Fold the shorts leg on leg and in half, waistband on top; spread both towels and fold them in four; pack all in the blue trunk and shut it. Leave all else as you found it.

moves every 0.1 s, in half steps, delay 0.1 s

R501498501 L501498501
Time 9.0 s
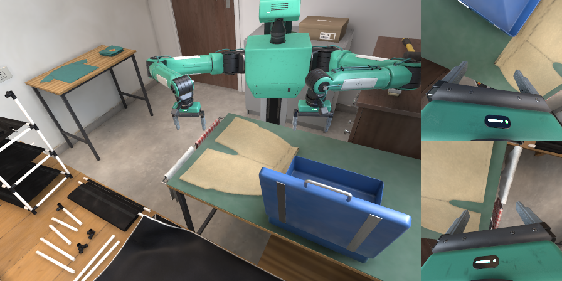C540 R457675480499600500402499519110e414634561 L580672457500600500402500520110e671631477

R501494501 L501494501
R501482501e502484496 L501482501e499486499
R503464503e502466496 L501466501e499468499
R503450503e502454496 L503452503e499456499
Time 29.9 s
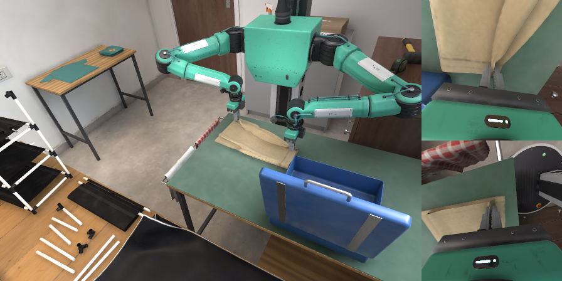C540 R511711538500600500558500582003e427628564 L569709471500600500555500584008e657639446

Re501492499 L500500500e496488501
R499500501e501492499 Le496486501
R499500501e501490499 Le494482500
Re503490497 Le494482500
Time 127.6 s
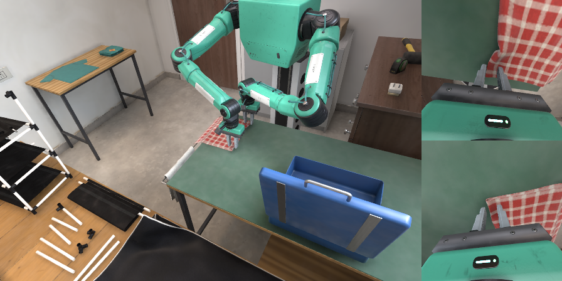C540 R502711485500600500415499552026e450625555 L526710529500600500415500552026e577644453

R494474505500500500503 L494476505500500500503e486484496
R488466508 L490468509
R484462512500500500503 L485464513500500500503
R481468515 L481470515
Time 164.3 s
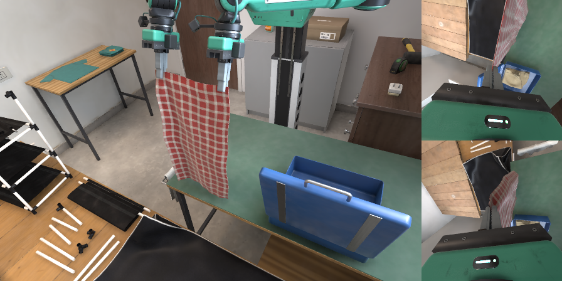C540 R451586431481593468548537579002e441532540 L496586404481593468548537579002e598542442

hold
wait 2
R503500506500502503500 L505500506
R505504509501504504500 L507502507
R508506512504504507500 L508506512
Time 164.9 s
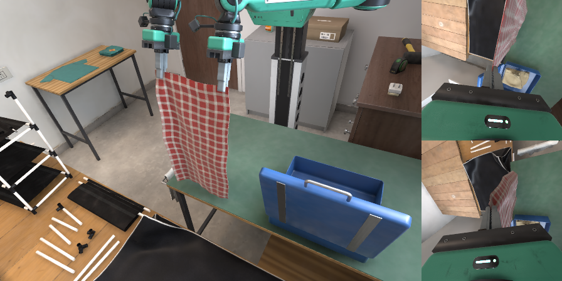C540 R451587431480593468548538579002e441532540 L496586405481593468548537579002e599542442

R509508513505504509500 L511508515
R512512516507504510500 L513512518
R516514521507506510500 L513514520e509506498
R517516525507506510500 L514516525e511502498
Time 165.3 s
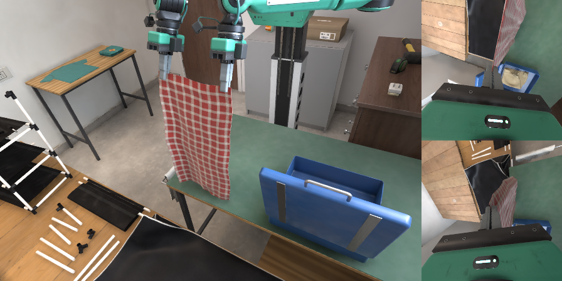C540 R453589434474592472548538579002e442531539 L498588407481593468548537579002e601544441

R518520529507506510500 L516520529
R522526534504504507500 L521524535
R524528538503502503500 L524528538
R526532544 L525532542
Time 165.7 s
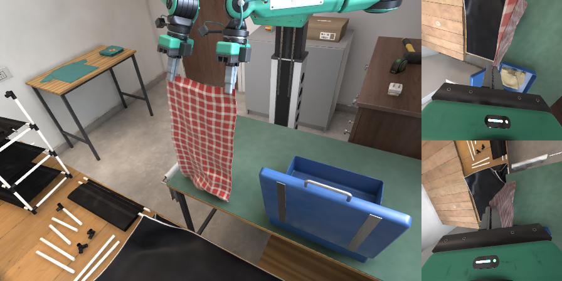C540 R457594439466591477548538579002e443530539 L501593413481593468548538579002e605545440

R526534547 L526536547
R528536545 L527536548
R528538545 L526538547
R525540542 L525538542
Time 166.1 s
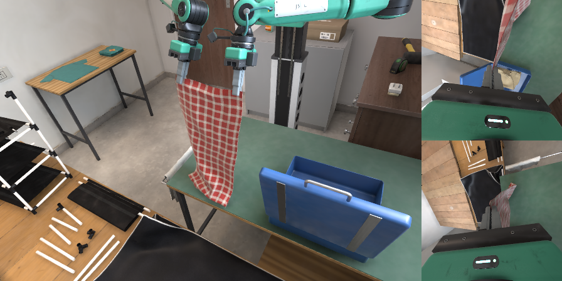C540 R463601448466591478548537579002e439532542 L507601422481593468548538579002e611549439

R525540542 L525540542
R523540541 L523538541e513514499
R523540541 L525540542
R523540541 L523540541
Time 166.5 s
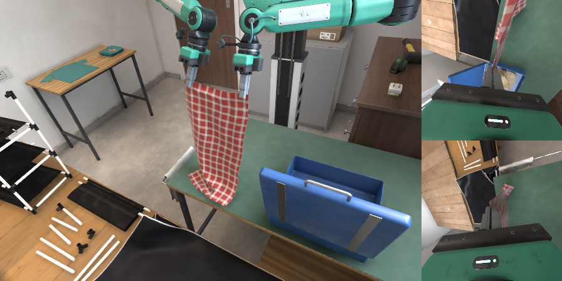C540 R468610457466591478548537579002e437536544 L512609430481593468548537579002e616552439

R526542541 L525542539
R525542539e499518499 L523542541
R522542539e500518497 L523542541
R523544541e500522497 L523542541
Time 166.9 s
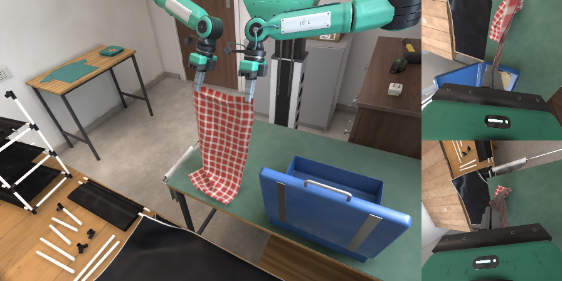C540 R473619465466591478548537579002e435539545 L517619439481593468548537579002e619557439

R523544541 L524544538
R522544539 L524544538
R524542538 L522544539
R525544539 L523544541
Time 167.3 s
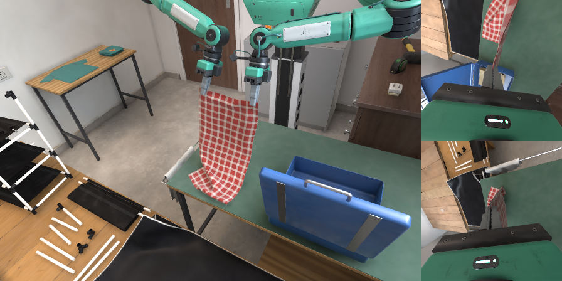C540 R478629473466591478549537579002e435544546 L522628446481593468548537579002e621562439

R525544539 L523544541
R523544541 L523544541e501522504
R523546541 L523546541
R523546541 L523544541
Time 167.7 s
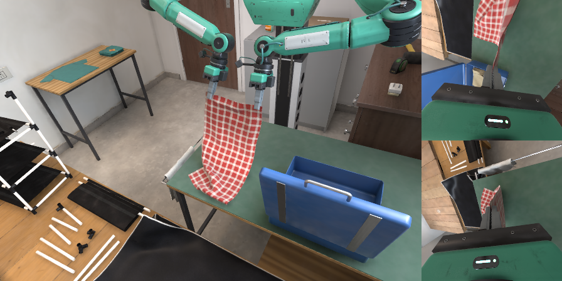C540 R483639481466591478549537579002e435550546 L527638455481593468548537579002e623568440

R525546539499500501500 L525544542497500500500
R525544539 L525544539
R523544541 L523546541
R523546541499500501500e509530492 L523546541499500501500
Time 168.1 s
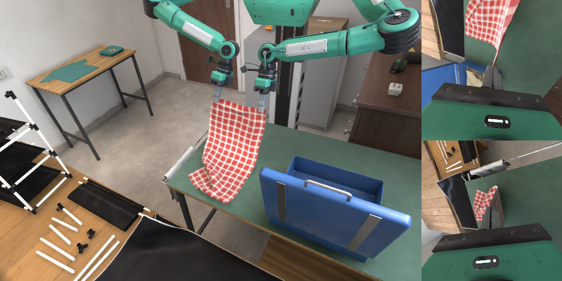C540 R488649489466591477548538579002e436557545 L532648463481592467548538579002e623575441

R525546542 L525546542
R526546541499500501500 L526546541499502501500
R523546541 L525546539
R525548542499500501500 L523546541499500501500e498532513
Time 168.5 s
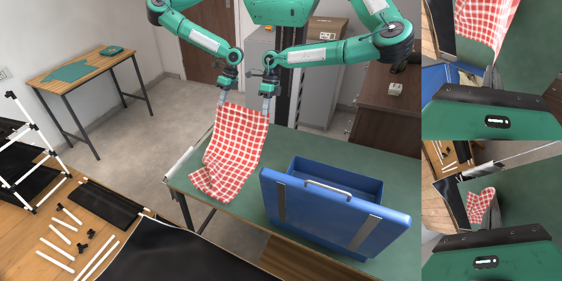C540 R493659498465591476548539578002e438565543 L537659471480592466548539579002e625582444

R525548542 L523546544e495532513
R525550542497500500500 L525548542497500500500
R523548541 L526548541
R523548541499500501500 L523548541499500501500
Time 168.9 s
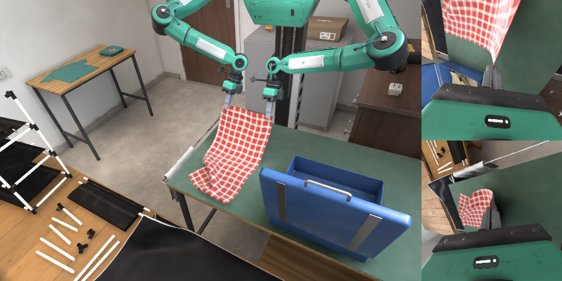C540 R498670506465590475548540578002e441575543 L542669480479591465547540578002e624590447

R525550542 L525550542
R526550544499500501500 L525550542499502501500
R525548542 L525550542e499534520
R525550542499500501500 L525548542497500503500e499536523
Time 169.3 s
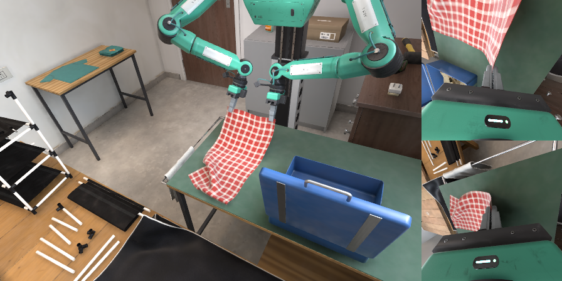C540 R504681515464590474547541578002e444586544 L547680488479591465547541578002e625599451

R525550542496500501500 L525550542e500538524
R525550542 L525550542496500501500e502540526
R525550542 L526550541e500538527
R525550542497500503500 L526548541e500536527
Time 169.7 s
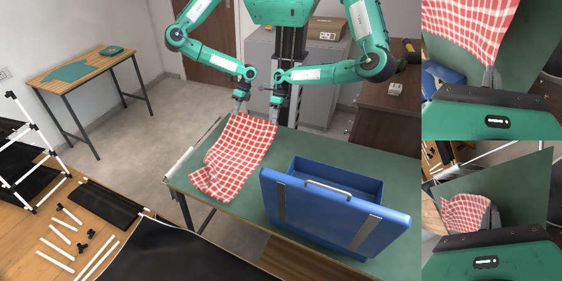C540 R509692524463589472547543577002e450596545 L552691497478590463547544577002e625607456

R522548539 L525548539499500501500e501534528
R521542535 L522542536497500503500e502532526
R520538531497500500500e525532504 L520538534
R518534529e529524496 L517534531499502501500
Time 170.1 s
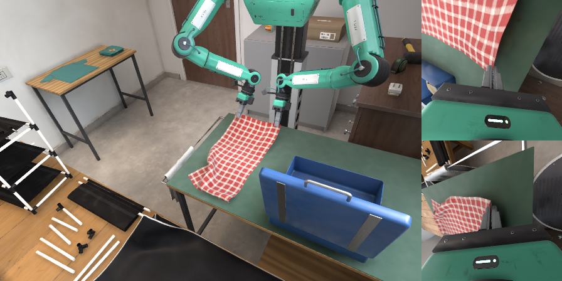C540 R514702532462588471546545576002e455606548 L557702505477589461546545576002e626615462

R516530526499500501500e529516487 L516530526
R512526522499500501500e529510484 L515526522499500501500
R510522520e523508487 L512522519497500500500
R509516516e519508491 L508516515
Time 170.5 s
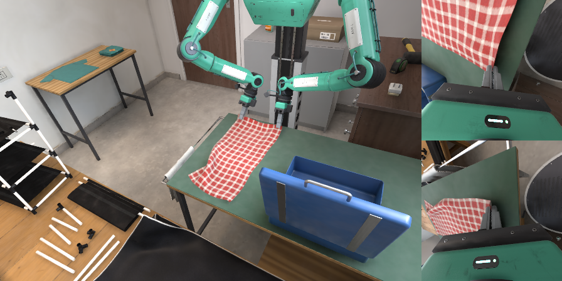C540 R517709537461587470546546576002e462610545 L561709511476589461546546576002e626620467

R506512513e515506492 L506512513
R504506507 L504506507
hold
R501498501499500501500
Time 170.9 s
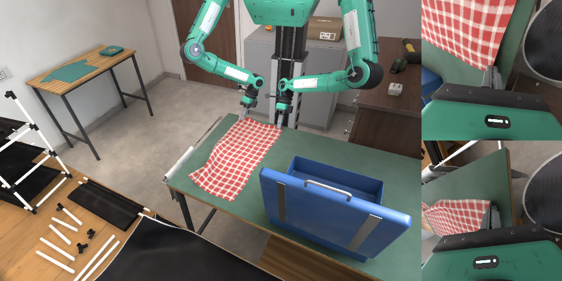C540 R518712539462587470546546576002e465611544 L562712513476588460546547575002e626622469

hold
hold
hold
L501498501499500501500
R499500501
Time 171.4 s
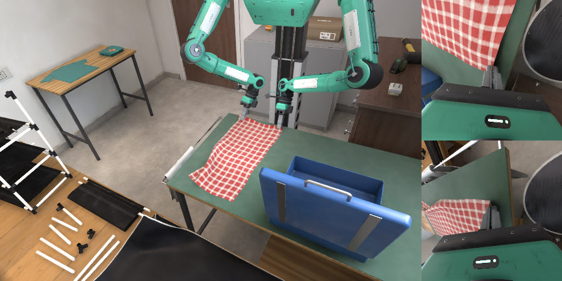C540 R518712539461587469546547575002e465612544 L562712513476588460546547575002e626622469

hold
hold
hold
R500500500500500500510 L499498501500500500510
R499498499500500500512 L499498499500500500512
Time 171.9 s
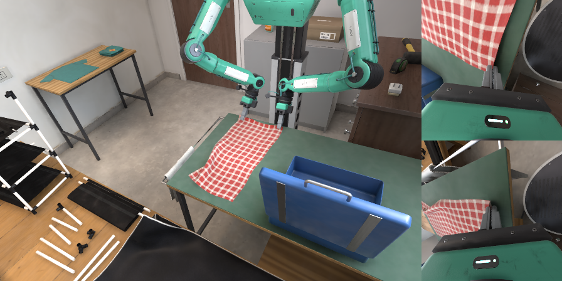C540 R518712539461587469546547575002e465612544 L562712513476588459546547575002e626622469

R497496497 L497496497
R497494497500500500521 L497494497500500500509
R499492499 L497492497
R500490500500500500524 L499490499
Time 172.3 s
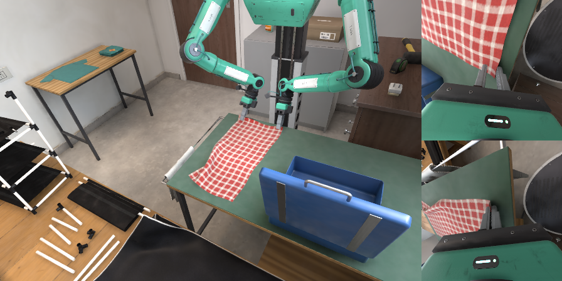C540 R518712539461587470546547576002e464611544 L562711512476588460546547575023e626622469

R504488502 L500488503
R507486505 L504486507500500500505
R508484506 L505482509
R508482506500500500505 L505480509500500500503
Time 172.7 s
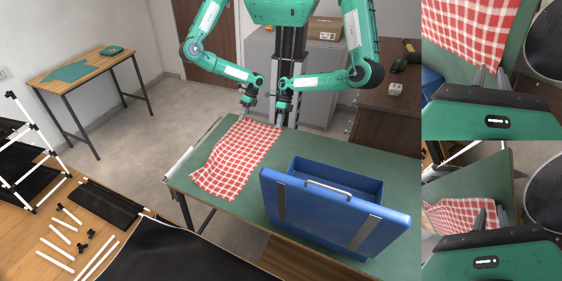C540 R518710539461587470546546576026e464610543 L562709512476588460546547575028e626621468

R507478505500500497500 L501478507503500497500
R503476503505500493500 L501478504507500496500
R497472500511500488500 L499474499512500492500
R492468494513498485504 L495470491518500490504
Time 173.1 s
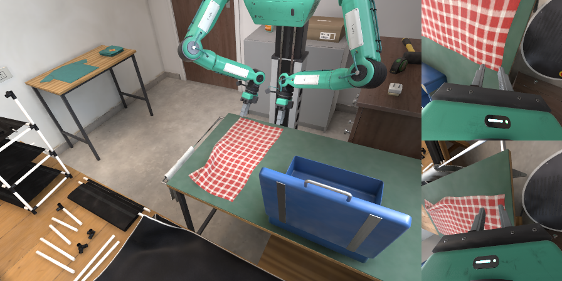C540 R519705539463588471547544576031e462608543 L562705513477590462547544577031e627620467

R486464488515496484500 L489464485519498488500e495460464
R485462484516498482500e447446510 L487464482519498488500
R482466484516498482500e442458528 L484470479519500488500
R480472481515498484500e446468538 L483476478520500490500
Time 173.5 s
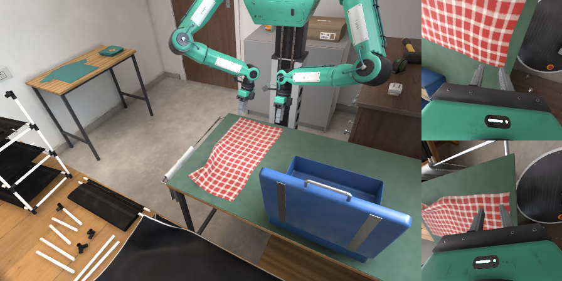C540 R517698537475595481550530581035e452598543 L560698510485595474549530582035e627612460

R479478476511498488500e457472530 L481480474515500492500
R476484471505500490503e466474525 L479482468509500495503
R473486465505500490500e471472518 L476486465507500496500
R467486460506500492500e474464510 L471486459507500496500
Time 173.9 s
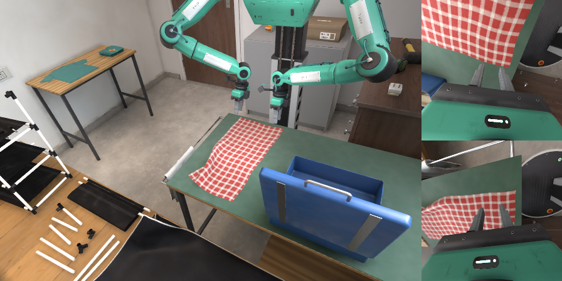C540 R512693531484598488551518584038e443592550 L556693504491598485551518584038e626605455

R463488456505500493500e480462502 L470488452507500496500
R463490453505498493500e481464503 L466490450507500496500
R460490447503498492500e481480517 L464492446507500496500
R456490443503500492503e481486520 L460492441507500496503
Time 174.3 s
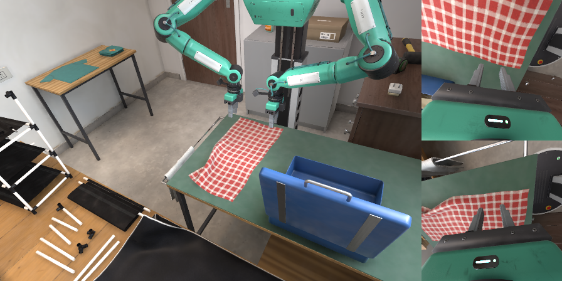C540 R505691522490599492552512585038e438584552 L549691495494599491552511585038e623599451

R455494444506500492500 L459492440507500496500
R456494443505500493500 L460494441506500495500
R465496453503500494500 L470496452
R476496468502500496500 L479498468501500499500
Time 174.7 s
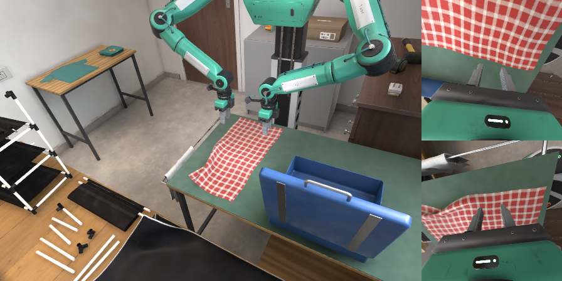C540 R495690509496600496552505585041e435580554 L540690481498600496552505585041e618595449

R488496484 L491498484503500500500
hold
hold
hold
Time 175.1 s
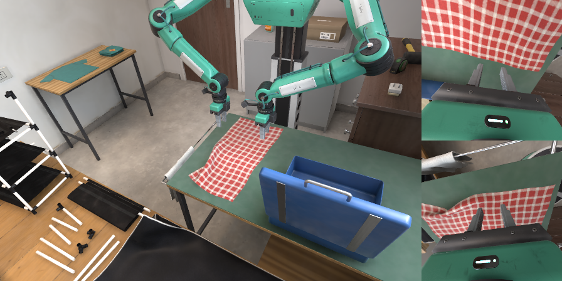C540 R491690505498600497552503585041e435579553 L537690477498600498552503585041e617594449

L500498500
hold
hold
Re500502497 Le496502498
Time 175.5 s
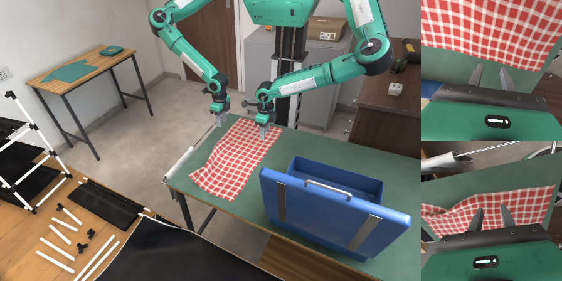C540 R491690505498600497552504585041e435579553 L537690477498600498552503585041e617594449

Re497504497 Le496506496
Re496506498 Le499508496
R501496501e496506501 Le500510494
Re496508501 Le500512494
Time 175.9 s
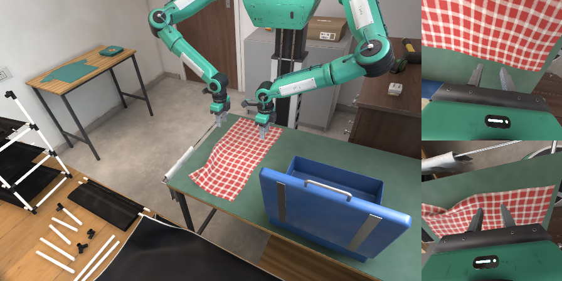C540 R491690505498600497552504585041e434580553 L537690477498600498552503585041e617595448

Re494510503 Le500514494
Re494510503 L500496503e500514494
Re494512503 Le502516493
Re491514502 L501498501e502518493
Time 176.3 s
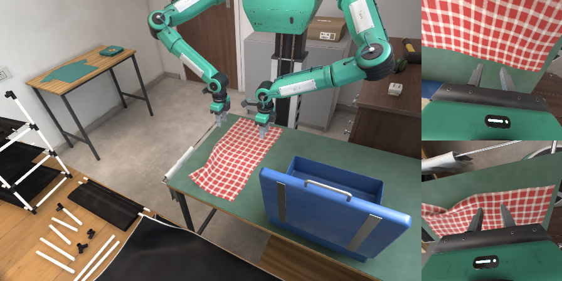C540 R491690505498600497552504585041e433582554 L537689477498600497552503585041e618597446

Re491514502 Le503520492
Re493514504 Le502520493
Re493516504 Le502520493
Re493516504 Le502520493
